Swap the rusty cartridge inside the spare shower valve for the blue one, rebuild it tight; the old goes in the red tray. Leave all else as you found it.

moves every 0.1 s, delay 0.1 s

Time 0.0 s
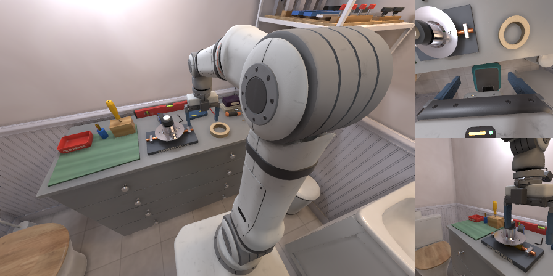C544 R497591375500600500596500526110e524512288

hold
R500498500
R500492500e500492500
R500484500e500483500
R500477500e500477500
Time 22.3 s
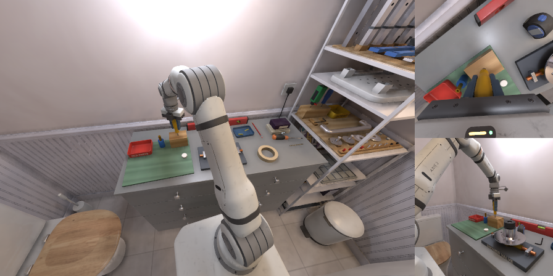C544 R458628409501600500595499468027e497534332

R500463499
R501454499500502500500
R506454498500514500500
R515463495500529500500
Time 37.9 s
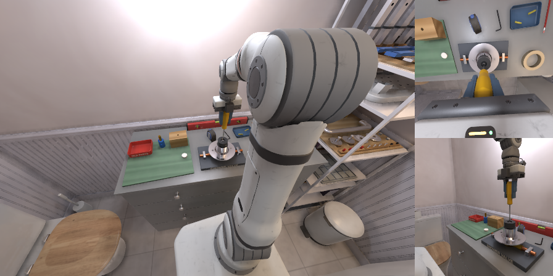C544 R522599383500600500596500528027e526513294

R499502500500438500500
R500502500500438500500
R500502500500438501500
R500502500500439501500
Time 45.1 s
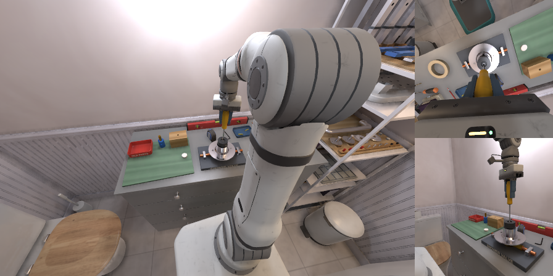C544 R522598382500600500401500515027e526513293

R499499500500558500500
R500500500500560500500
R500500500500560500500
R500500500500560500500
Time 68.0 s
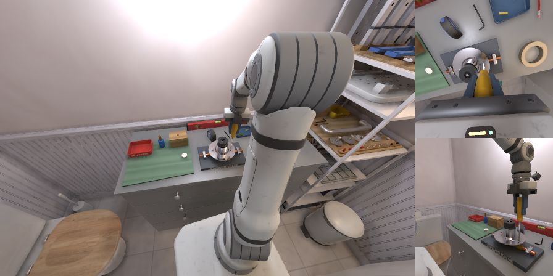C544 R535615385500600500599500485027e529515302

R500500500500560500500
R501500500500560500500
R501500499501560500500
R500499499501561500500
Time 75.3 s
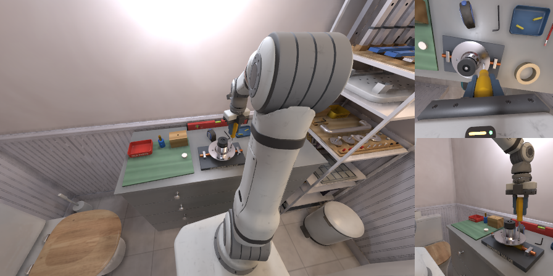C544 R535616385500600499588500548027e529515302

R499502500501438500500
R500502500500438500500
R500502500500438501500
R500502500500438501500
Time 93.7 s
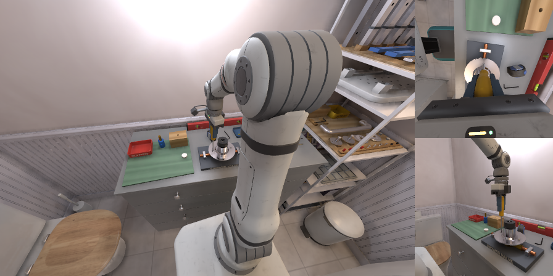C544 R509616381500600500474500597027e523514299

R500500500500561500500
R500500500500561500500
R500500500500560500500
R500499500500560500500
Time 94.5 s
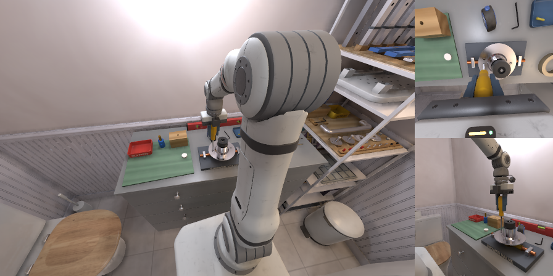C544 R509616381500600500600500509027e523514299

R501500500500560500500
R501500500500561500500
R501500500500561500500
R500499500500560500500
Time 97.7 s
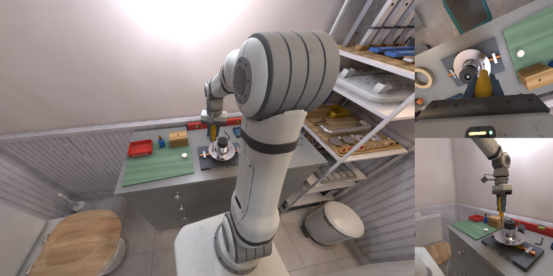C544 R510616381500600499400500507027e523515300

R500502500501496500500
hold
hold
R500500500
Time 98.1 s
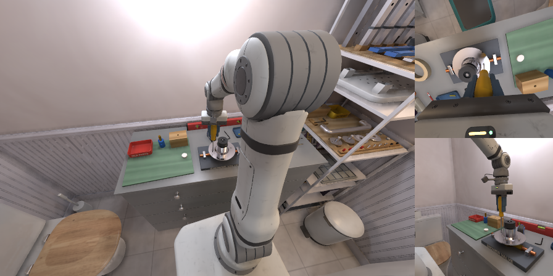C544 R510616381500600500400500501027e523514299

R500498500500504500500
R500497500500524500500
R499498500500546500500
R499499499500557500500
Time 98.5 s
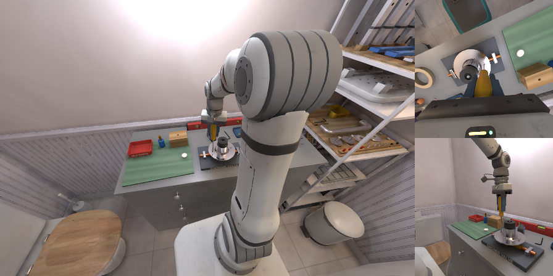C544 R510616381500600500403500524027e523514299

R499500500500560499500
R499500500500560499500
R499500501500560500500
R500499500500560500500
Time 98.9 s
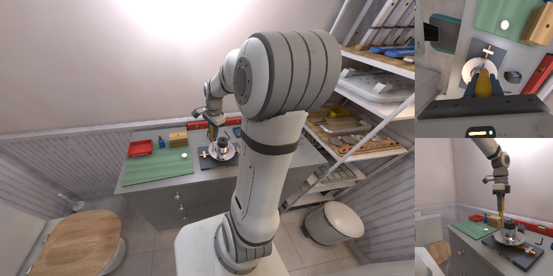C544 R509616381500600500454500589027e523514299

R500499501500561500500
R500500501500561500500
R500500501500560500500
R500500500500560500500
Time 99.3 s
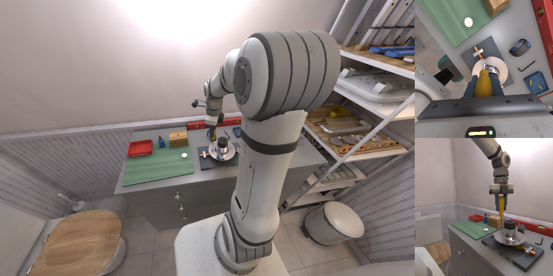C544 R509616381500600500539500592027e523514299

R500500500500560500500
R500500500500561500500
R501500501500561500500
R501500501500560500500
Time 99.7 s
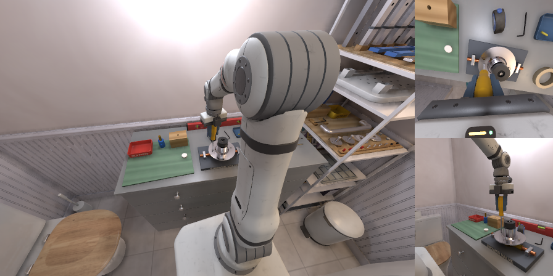C544 R509616381500600500595500530027e523515299

R501499501500560500500
R500499500500560500500
R501499499501561500500
R501500499500561500500
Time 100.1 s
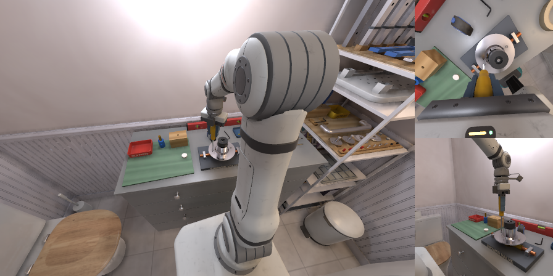C544 R509616381500600500585500447027e523515300

R501500499500560500500
R500500500500560500500
R500500500500556499500
R500502499500536500500
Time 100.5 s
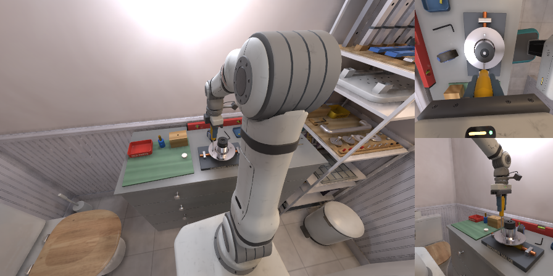C544 R510616381500600500514500401027e523514299

R500504500500510500500
R500504500501479500500
R500502501500454500500
R500502501500442500500
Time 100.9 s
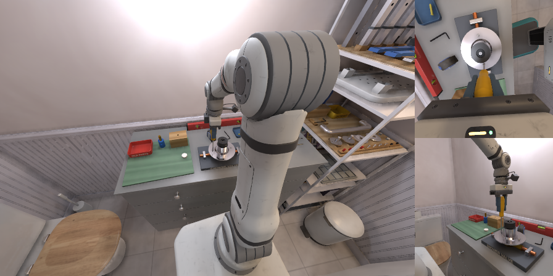C544 R510616381500600500514500401027e523515300

R500502501500439500500
R499502501501438500500
R499502501500438500500
R499502501500438500500
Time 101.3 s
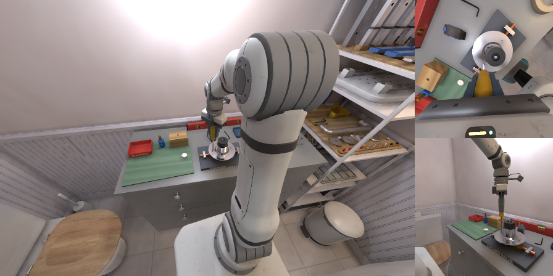C544 R509616381500600500584500446027e523515300

R499502501500438500500
R499502500501439500500
R499502500500439501500
R499502500500438501500
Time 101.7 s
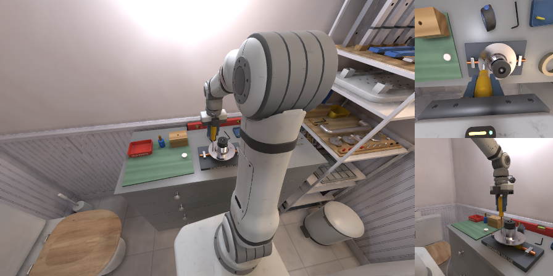C544 R509616381500600500596500529027e523515300

R499502500500438501500
R499502499501438500500
R499502499500438501500
R500502500500439501500
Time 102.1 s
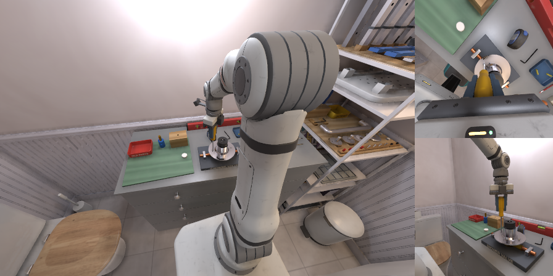C544 R509616381501600500539500592027e523515300

R500502500500439501500
R500502499500438500500
R500502499500438500500
R500502500500438500500
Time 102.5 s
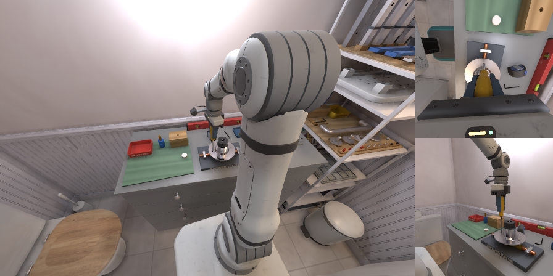C544 R509616381500600500455500589027e523514299

R501502500500439501500
R501502500500439501500
R501502500500442500500
R500502500500462500500
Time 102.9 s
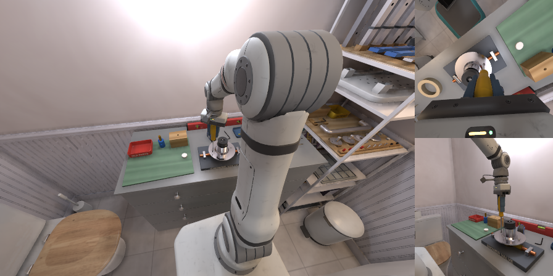C544 R509616381500600500403500524027e523514299

R500502500500484500500
hold
hold
R500500500
R500498500500504500500
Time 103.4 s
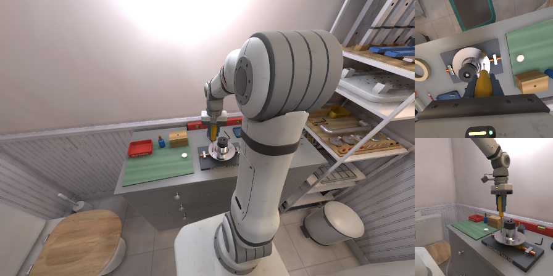C544 R510616381500600500400500501027e523514299

R500498500500524500500
R499498500500546500500
R499499500500557500500
R499499500500560500500
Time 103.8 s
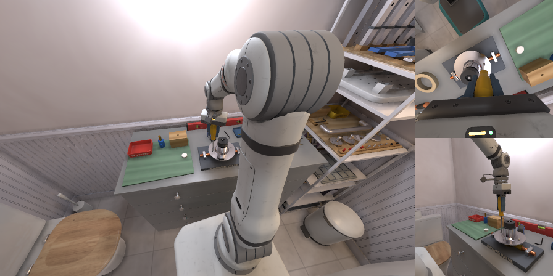C544 R509616380500600500406500533027e523514298

R499499500500560500500
R499499501500560500500
R499500501500560500500
R500500501500561500500
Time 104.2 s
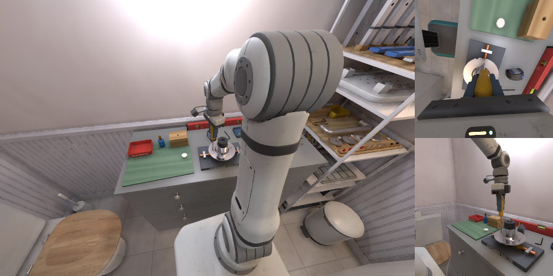C544 R509615381500600500464500593027e523514299

R500500500500561500500
R500500501500560500500
R500500501500560500500
R501500501500560500500
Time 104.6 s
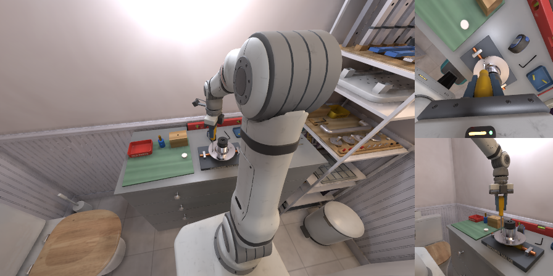C544 R509615381500600500548500588027e523514299

R501500500500561500500
R501500500500561500500
R500500500500560500500
R501499500500560500500
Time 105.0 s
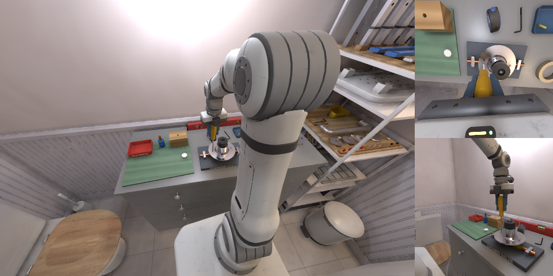C544 R509616381500600500598500520027e523514299

R501499500500560500500
R501499500500561500500
R501500500500561500500
R501500500501560500500
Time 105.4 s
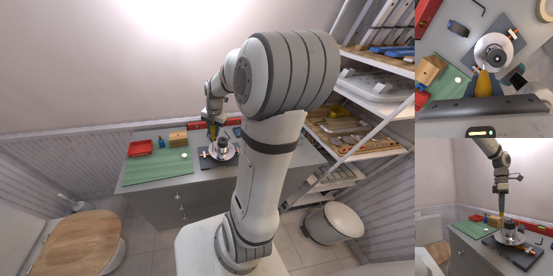C544 R510615381500600500578500438027e523515299

R501500499501560500500
R500500499500556500500
R500502499500536500500
R500504500500511500500
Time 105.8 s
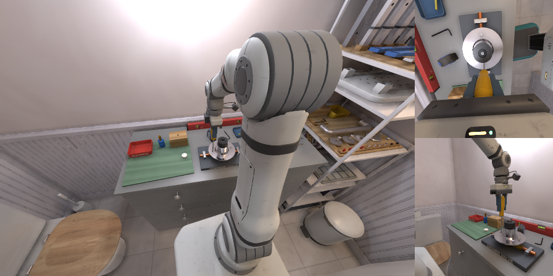C544 R510616381500600500505500400027e523514299

R500504500500479500500
R500502501500454500500
R499502501500441500500
R499502501500439500500
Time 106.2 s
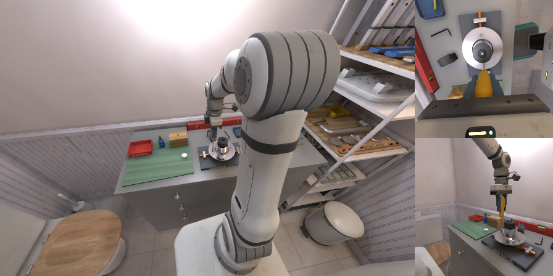C544 R510616381500600500524500403027e523515300

R499502501500438500500
R499502501500438500500
R499502500500438500500
R499502500501439500500
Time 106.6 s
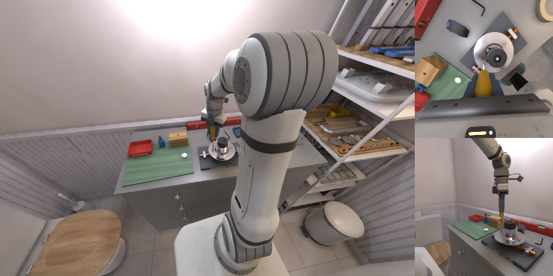C544 R509616381500600499590500456027e523515300

R499502500500439500500
R499502500500438500500
R499502500500438500500
R499502500500438501500
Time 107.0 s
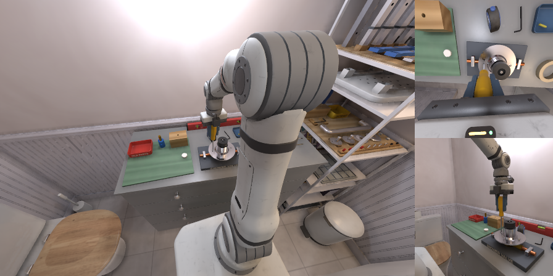C544 R509616381500600500592500540027e523515300

R500502500500438501500
R500502499500439500500
R499502499500439500500
R500502499500438500500
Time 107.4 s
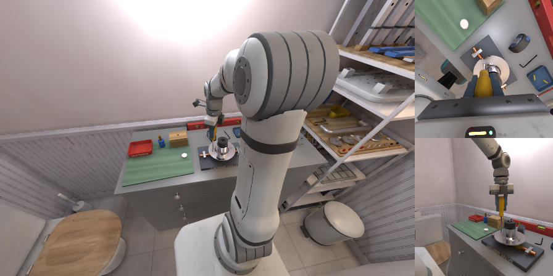C544 R509616381500600500529500596027e523514299

R500502500500438501500
R501502499500438501500
R500502499500439500500
R500502500500439500500
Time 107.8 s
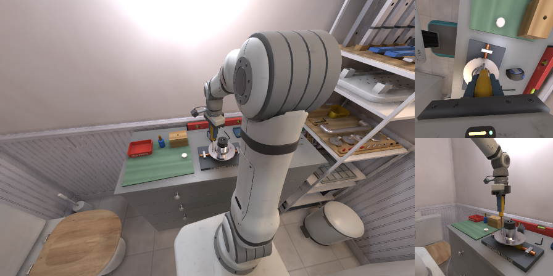C544 R509616381500600500445500584027e523514299

R501502500499438500500
R501502500499442500500
R501502500500463500500
R500502500500485500500
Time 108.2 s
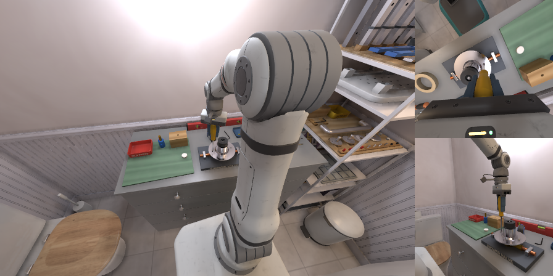C544 R509616381500600500401500514027e523514299

R500502500500496500500
hold
hold
R500500500
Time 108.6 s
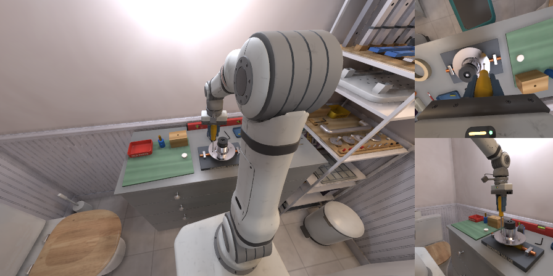C544 R510616381500600500400500501027e523514299

R500498500500503500500
R500497500500524500500
R499498500500546500500
R499499500500558500500
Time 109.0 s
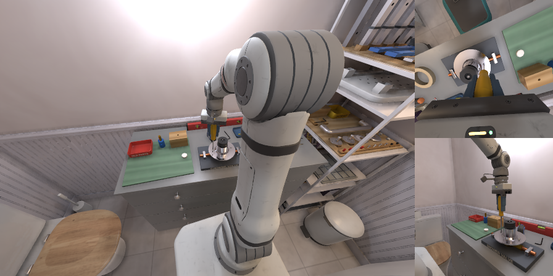C544 R509615380500600500403500523027e523514298

R499500500500560500500
R499500500500560500500
R499500500500560500500
R499499501500560500500
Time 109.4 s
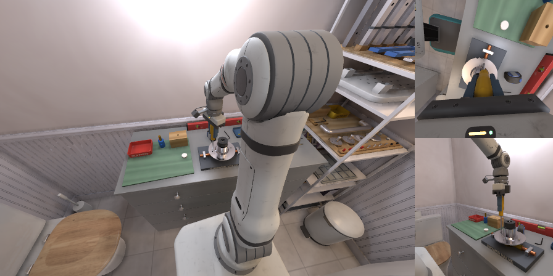C544 R509615381500600500454500589027e523514299

R500499501500560500500
R500500501500561500500
R500500501500561500500
R500500501500560500500
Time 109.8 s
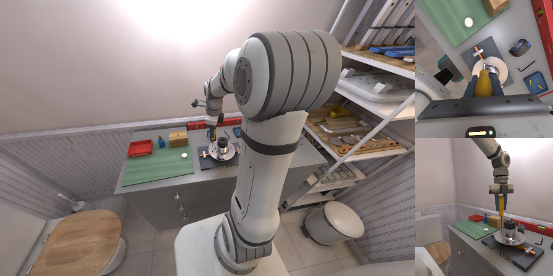C544 R509615381500600500539500592027e523514299

R500500500500560500500
R501500500500560500500
R501500501500561500500
R501500501500561500500
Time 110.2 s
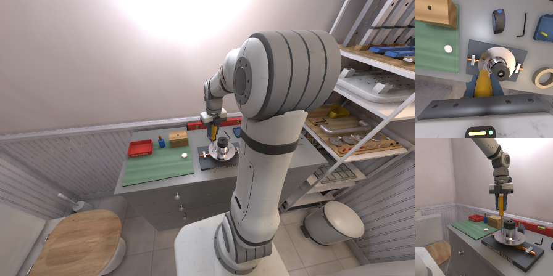C544 R509615381500600500595500531027e523514299

R501499500500560500500
R501499500500560500500
R501500500500560500500
R501500500500561500500
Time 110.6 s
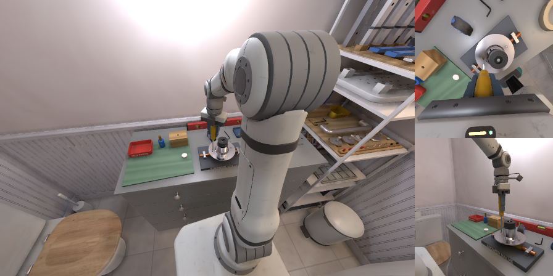C544 R510615381500600500585500447027e523514299

R501500499500561500500
R501499499501560500500
R500500499501556499500
R500502499500536500500
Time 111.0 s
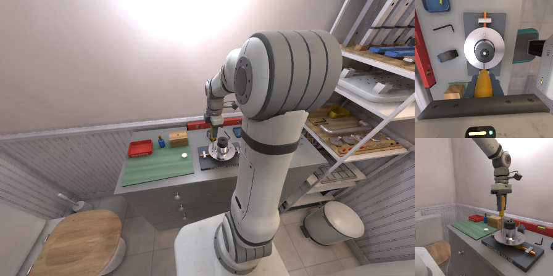C544 R510615381500600500514500401027e523514299

R500504500500510500500
R500504501500479500500
R500502501500454500500
R499502501500442500500
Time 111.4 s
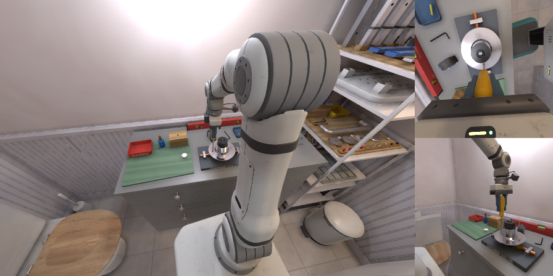C544 R510616381500600500514500401027e523515300

R499502501500439500500
R499502501501438500500
R499502501500438500500
R499502501500438500500
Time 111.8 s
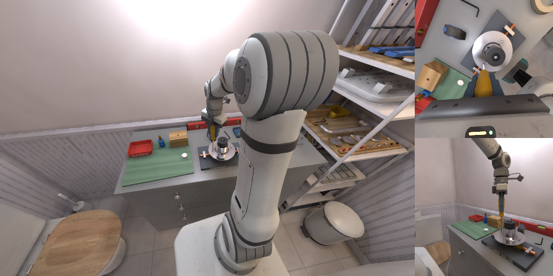C544 R510616381500600500584500446027e523515300

R499502501500439500500
R499502500501439501500
R499502500500438501500
R499502500500438500500
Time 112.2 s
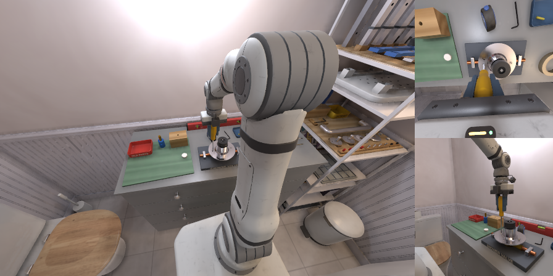C544 R509616381500600500596500529027e523515300

R499502499500438500500
R499502499500439500500
R499502499500439501500
R500502499500438501500
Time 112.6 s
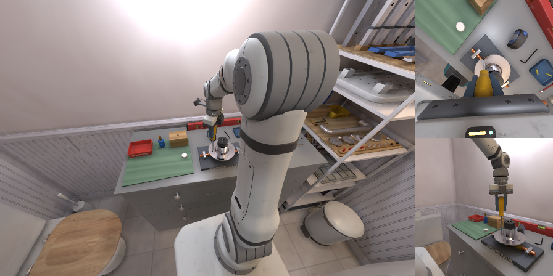C544 R509616381501600500539500592027e523514299

R500502499500438501500
R500502499500438500500
R500502499500439500500
R501502500500439500500
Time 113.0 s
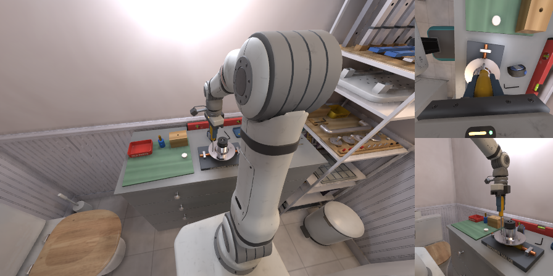C544 R509616381500600500455500589027e523514299

R501502500499438500500
R501502500499438500500
R501502500500442500500
R501502500500463500500
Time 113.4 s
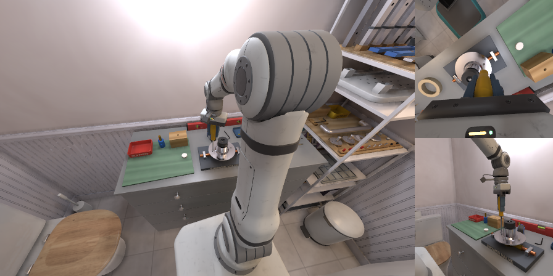C544 R509616380500600500403500523027e523514299

R500502500500485500500
hold
hold
R500500500
R500498500500503500500
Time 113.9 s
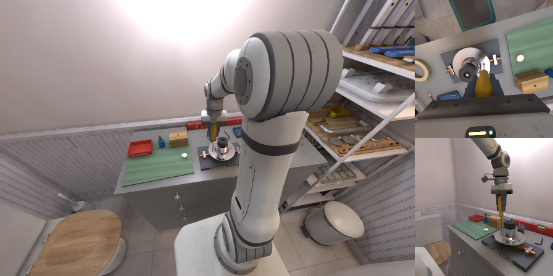C544 R510616381500600500400500501027e523514299

R500498500500521500500
R499498500500542500500
R499499500500553500500
R499499500500556500500
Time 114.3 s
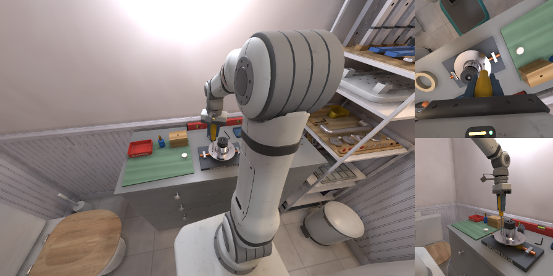C544 R509615380500600500405500531027e523514298

R499499500500556500500
R499500500500555500500
R499500501500555500500
R500500501500556500500
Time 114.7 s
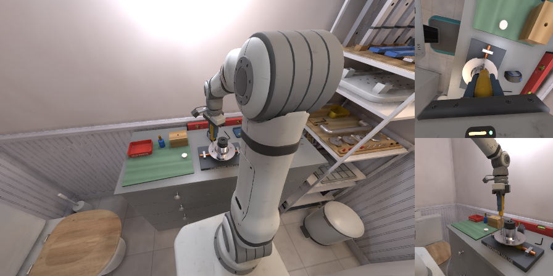C544 R509615381500600500456500590027e523514298

R500500501500556500500
R500500500500556500500
R500500500500556500500
R500499501500556500500
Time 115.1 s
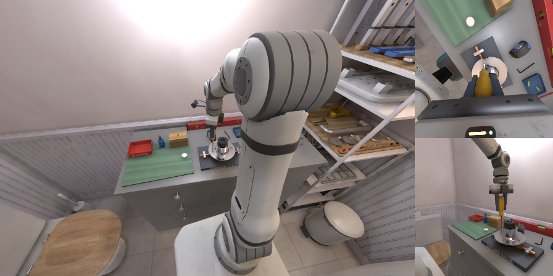C544 R509615381500600500534500594027e523514299

R500499501500555500500
R501500501500555500500
R501500500500556500500
R501500500500552500500
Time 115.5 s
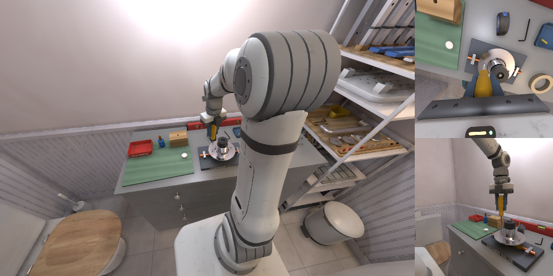C544 R509615381500600500591500541027e523514299

R500502500500533500500
R500504500500510500500
R499504500500480500500
R499504500500457500500
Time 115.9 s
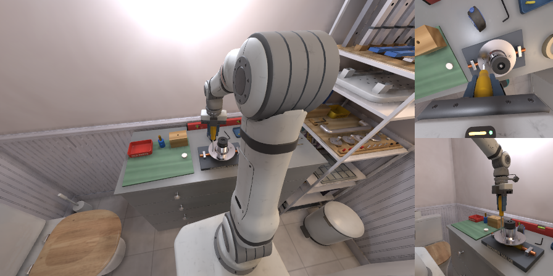C544 R509616381500600500600500494027e523515300

R499502500500446500500
R499502499500444501500
R500502499500444501500
R500502499500443501500
